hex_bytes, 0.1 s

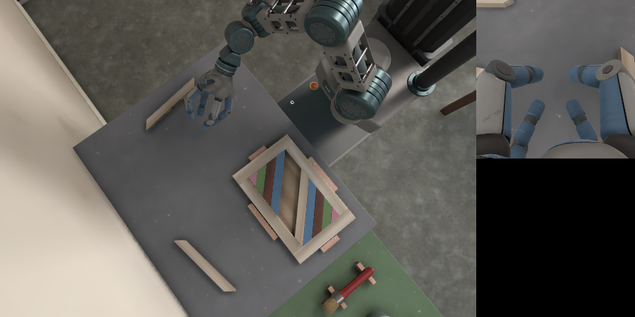R -106 939 303, -42 63 -65, -27 60 75, 52, tips 0 -35 158, 36 0 158, 0 35 157, -36 0 157. Base. Camera 1878, 0 98 18, 100 0 0

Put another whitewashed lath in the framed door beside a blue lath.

8D28E37F77C985A820AC3800800800800800800800800800800800800800800800
